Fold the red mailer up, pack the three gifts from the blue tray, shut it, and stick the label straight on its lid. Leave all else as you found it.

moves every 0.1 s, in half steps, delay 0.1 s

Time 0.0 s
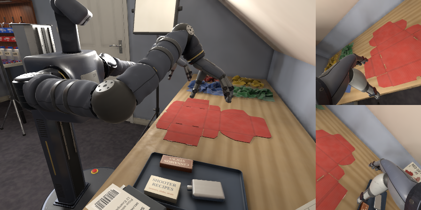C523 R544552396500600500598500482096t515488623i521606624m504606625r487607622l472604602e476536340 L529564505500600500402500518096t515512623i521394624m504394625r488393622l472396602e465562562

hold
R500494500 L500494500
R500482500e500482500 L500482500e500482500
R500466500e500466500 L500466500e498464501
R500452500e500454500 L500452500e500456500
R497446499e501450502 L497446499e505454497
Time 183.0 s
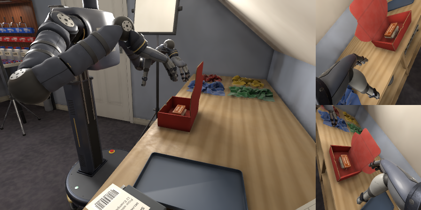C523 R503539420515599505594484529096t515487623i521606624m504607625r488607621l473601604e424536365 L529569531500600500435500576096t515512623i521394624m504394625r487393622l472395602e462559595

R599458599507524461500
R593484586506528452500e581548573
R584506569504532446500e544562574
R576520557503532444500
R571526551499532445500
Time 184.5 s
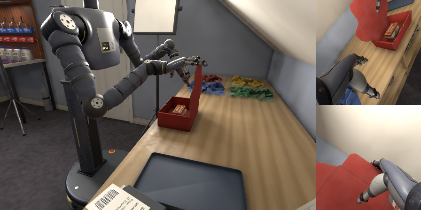C523 R540546452581556483555417489096t515487623i521610622m504607625r488607621l473603603e438567404 L529569531500600500435500576096t515512623i521394624m504394625r487393622l472395602e462559595

R465522512i501494503l499502499e479510497
R475528510i501492503
R485536506i500489504
R488544503i500486505l499500500
R489552502i500483506
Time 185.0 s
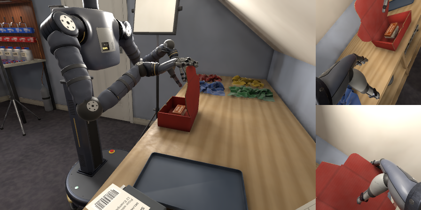C523 R531548456583554483553416488096t515487623i521615620m504607625r488607621l472606601e433569404 L529569531501600500435500576096t515512623i521394624m504394625r487393622l472395602e462559595

R494558502i500481507
R496556501i500481507l499499500
R489538502i500490503l500499500
R482530505i500496501l500501500
R482538505i500495501
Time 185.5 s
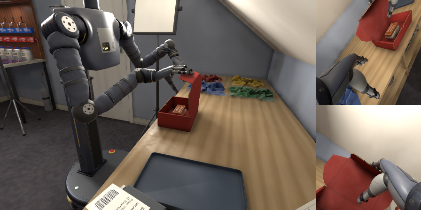C523 R528557457581556483555417488096t515488623i521601626m504607625r488607621l472602604e427572405 L529570531500600500435500576096t515512623i521394624m504394625r487393622l472395602e462559595

R491546501i499496501
R502550499e489500495
R509550496i499495502m500499500e497498495
R514546493i500494502
R508534490500492514500m500493502
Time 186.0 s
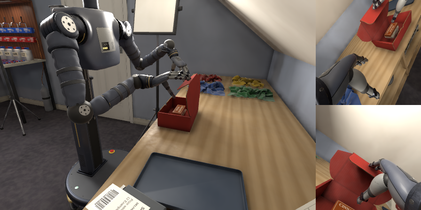C523 R526565457582555483554416489096t515487623i521605625m504612624r488608621l472605602e424572404 L529569531501600500435500576096t515512623i521394624m504394625r487393622l472395602e462559595

R484496487503470529500m500493502
R461468486504454538500i500498501m500493502e499438392
R452460490503452539500i500501500m500493501
R454466493497460538500i500504499
R459474494496466537500i500506498
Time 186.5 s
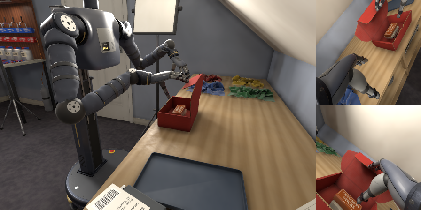C523 R518561455564576508576436510096t515487623i521601626m504605625r488607621l472605602e425558383 L529569531500600500435500576096t515512623i521394624m504394625r487393622l472395602e462559595

R463480489496468537500
R465484473497470538500i500503499
R467486455501472540500
R471490440508474543500m500501500
R474492433511478541500m500503500
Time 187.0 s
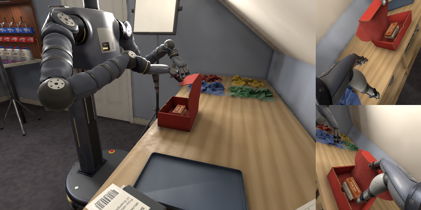C523 R508558449535592519587461531096t515487623i521605624m504602626r488609621l472605602e425534364 L529570531500600500435500576096t515512623i521394624m504394625r487393622l472395602e462559595

R483492451509486528500r499497501
R494496477m500502500
hold
R502502499499500503500l500499501
hold
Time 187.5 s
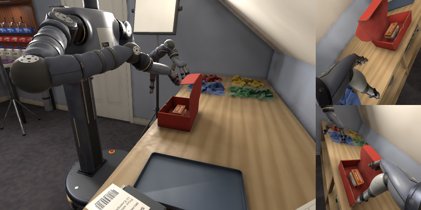C523 R505557442518595526589473537096t515488623i521605624m504606626r487606622l472605601e421526360 L529570531500600500435500576096t515512623i521394624m504394625r487393622l472395602e462559595

Rr500501500l499498501
hold
hold
hold
Rl498501500
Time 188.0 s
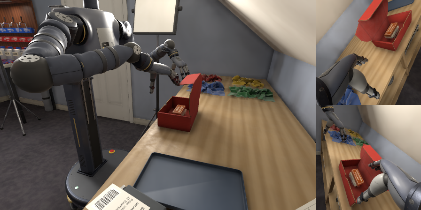C523 R505557441517595525589474537096t515488623i521605624m504606626r487607621l473601604e421525360 L529570531500600500435500576096t515512623i521394624m504394625r487393622l472395602e462559595

R498504487501510502500t500507501i500493501m500493499r500492500l499492504 L491500472499502498500
R494510460500532507500t500512501i500488501m500489499r500487500l499489505 L474502416495508496500
R490514439499546513500t500513501i500487501m500489500r500488500l500490504 L462502373491512494500e525538437
R490514432502548513500t500513500i500489500m500487500r500488500l500489502 L456500358490512492500e523544421
R494514434503542512500t500513500i500489500m500487500r500488500l500493501 L457502362490512492500e520542416
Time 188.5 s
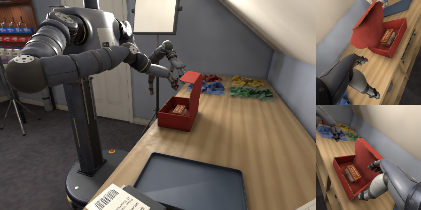C523 R503559432517596521597480515078t515500624i521592626m504595625r487594622l473591608e416525359 L524570512503600496440505580096t515512623i521394624m504394625r487393622l472395602e467566584

R495514440505536511500t500513500i500490500m500488500r500488500l500493501 L461504372490512492500e516538417
R498512443505532511500t500504500i500499500m500499500r500494500l500499500 L464506380488512493500e510534416
R500514447508528512500t501517499i500493500m500496500r500495500l500497500 L464506384489510495500
R503514447511524509500t500503500i500496500m500495500r500496500l500497500 L464508391489510495500
R503512452512520507500m500495500 L467508399492508496500
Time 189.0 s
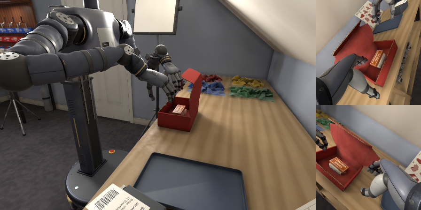C523 R503563417513596523598490484048t516518624i521581626m504582625r487581622l473583609e409523357 L514571478508599487449516585096t515512623i521394624m504394625r487393622l472395602e470574562

R504510456512518504500t499496500i500499499m500497500e479482495 L471510408492508496500
R507510461514514503500i500499500 L475510418492508496500
R511510463514510503500 L476510427493508497500
R512510468514508503500 L479510434493506497500e512498475
R512510472516508501500 L484512445493504497500e521494488
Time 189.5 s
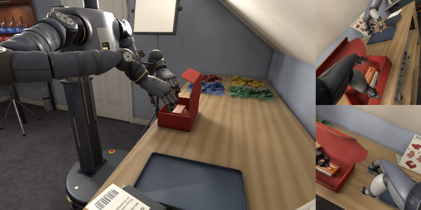C523 R505566406514594533595497470047t515516624i521578626m504578625r487578622l473581609e405520356 L507574455510597480456522587096t515512623i521394624m504394625r487393622l472395602e470576548

R516510477516506499500 L488514457496504498500e523492494
R518508483515502497500 L489514469497504499500e517494496
R519506485517502496500 L494514480497502499500e507496500
R524506489520496494500 L495516489
R536508490524488493500 L497516495
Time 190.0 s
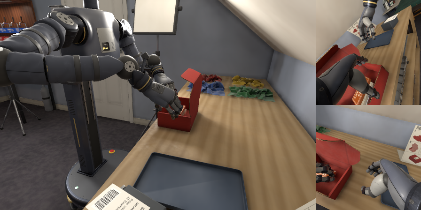C523 R509568401516587546594500466047t515516624i521578626m504578625r487578622l473581609e404520356 L504578446511597477459525587096t515512623i521394624m504394625r487393622l472395602e473575547

R551508489529480492500 L499520498
R561506487530474491500e547550519 L501522502
R567506488532470493500e561576533 L501520502
R565508492533468495500e579578545 L500520500
R564504495533468495500 L500522500
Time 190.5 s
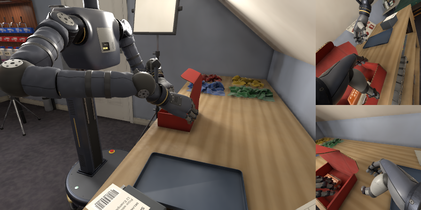C523 R524569399508570571599501488047t515516624i521578626m504578625r487578622l473581609e419534363 L504583445511597477459526587096t515512623i521394624m504394625r487393622l472395602e471576548

R564504495532468497500 L501524502
R562506499526472499500 L501528502
R558506504520478501500 L501532502
R546502514513488501500 L500524500
R534502528 L498520501i500503501
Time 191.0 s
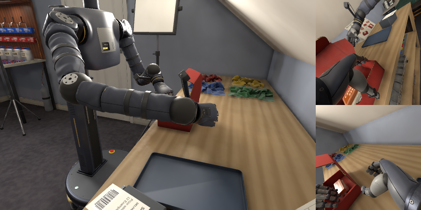C523 R539569400488550586599500514047t515516624i521578626m504578625r487578622l473581609e447538378 L504588445512596475459527587096t515512623i521390623m504394625r487393622l472395602e469576551

R527504540500504500500 L500516500
R527504547498508501500 Li501507503
R523504545498508501500 Li501508503
R514502534500506500500 Li501509503
R494502516 Li501510504
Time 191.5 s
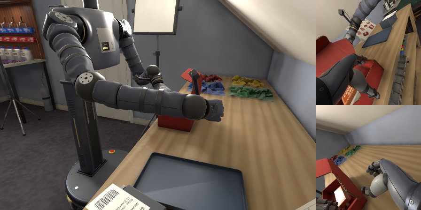C523 R545569412491550586599500510047t515516624i521578626m504578625r487578622l473581609e448541381 L504589446512596474459529587096t515512623i521390622m504394625r487393622l472395602e468577551

R472502502500502500500e459504475 Li501511504
R451504500500514500500e422512457 Li501512504
R438506506501530502500
R438508519501538502500 Li500512504
R447506529500538500500t500497501 Li500512504
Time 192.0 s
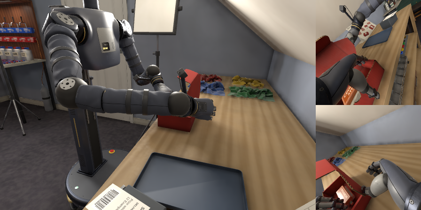C523 R535570414504550586600500495044t514519624i521578626m504578625r487578622l473581609e427543371 L504588445512596473459529586096t515512623i521391623m504394625r487393622l472395602e468577551

R466504535500534500500 Li500513504
R485502535503530501500t502493501
R497500534503526501500t503492501 Li501513504
R507496539502516499500t504492501
R522494546t504492501
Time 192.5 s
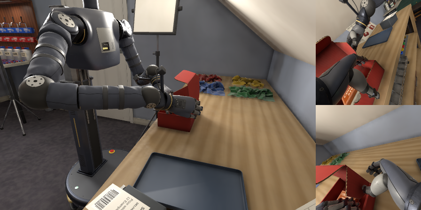C523 R530571422528550582594500467046t514517624i521578626m504578625r487578622l473581609e418538365 L504588445512596473459529586096t515512623i521393624m504394625r487393622l472395602e468577551

R538496544t503495500 Li501513504
R551496535
R555498523t502500500e551508521 Li501513504
R554500512t502502500 Li500513504
R543502502t502503500
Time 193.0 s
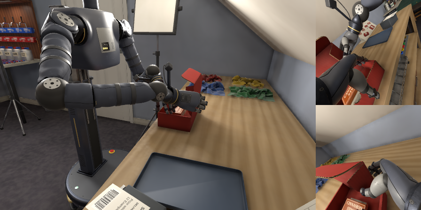C523 R540569431529550582594500467053t515510625i521578626m504578625r487578622l473581609e430542370 L504588445513596473459529586096t515512623i521394624m504394625r487393622l472395602e468577551

R528502498t502504500 Li501513504
R483502490t501505500 Li501514504
R434504482t501506500
R425506469t500506499
R445506462
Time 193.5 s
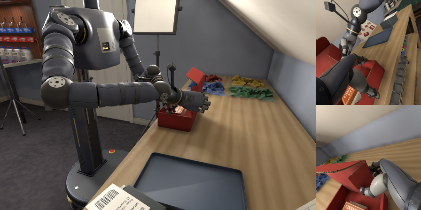C523 R534570428529550582594500466047t517516624i521578626m504578625r487578622l473581609e423540367 L504588445513596473459530586096t515512623i521394624m504394625r487393622l472395602e468577551

R473508460498494501500t499502500
R491508465499486503500t499499500
R500504468500484500500
R499500481502488499500t499499500
R500500493
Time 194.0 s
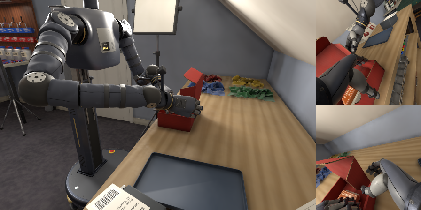C523 R530571420522550583597500474047t516517624i521578626m504578625r487578622l473581609e419538365 L504588445512596473459530586096t515512623i521394624m504394625r487393622l472395602e468577551

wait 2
Li500514504
hold
R503502501
hold
R503504501
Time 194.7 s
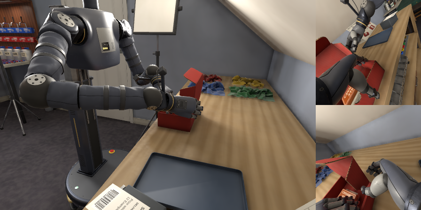C523 R530571419521550584597500475047t515516624i521578626m504578625r487578622l473581609e419539365 L504588445513596473459530586096t515512623i521394624m504394625r487393622l472395602e468577551

hold
R502502499
hold
hold
hold
Li501514504
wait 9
Li501513503
hold
R499500491498500501500t500495500i500505500m500505500r500505500l500505500 L497514502t500490502i500512502m500505500r500505500l500503502
R488496462489500502500t500486500i500513500m500513500r500513500l500510499 L492496506t500483502i500514501m500512500r500512500l500509505
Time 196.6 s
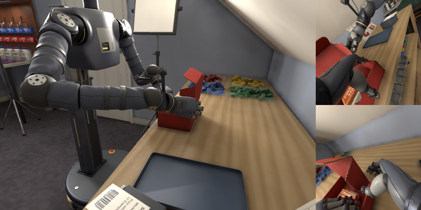C523 R530571418521551583597500475052t515514624i521580626m504581625r487581622l473584609e419539365 L504587445512596474459529586096t515507624i521397625m504396625r487396622l472397603e468577551

R478490435482500505500t500479500i500521499m500521500r500518500l500515497 L487476506t500484501i500512501m500512500r500512500
R471488437477500506500t500476499i500520499m500523500r500519500l500516494 L486464505t500489500i500510500m500512500r500511500l500509504
R469490458477498506500l499512494 L491458508t500490499i500509499m500512500r500512500l500510503
R465494488476496507500i500506499r500508500l499508496 L503462525502500503500t500494500i500510500m500512500r500512500l500510502
R460494508473492506500i500503499r500506500 L513466547502496506500t500492500i500511500m500512500r500512500l500508501
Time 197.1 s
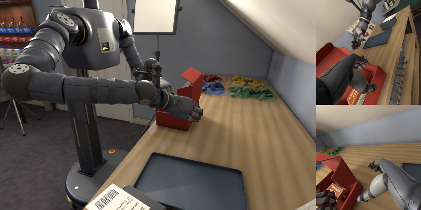C523 R522570406518567572597500476096t515488623i521603625m504606625r487603622l473600604e412529360 L502579448511597477458526587060t515489624i521414625m504415625r487414622l472412609e471576550

R449496518470488506500 L524470578500494510500i500505500m500505500r500505500l500506500
R441496521470484506500 L531472602499492513500i500505500m500504500r500504500l500505500
R441496524469480504500 L537476618500490514500i500502500
R447496525469476504500 L540480618500488514500t501488498i500508499m500505499
R460498523471476503500 L540484608500486517500t500495500i500503500m500502500
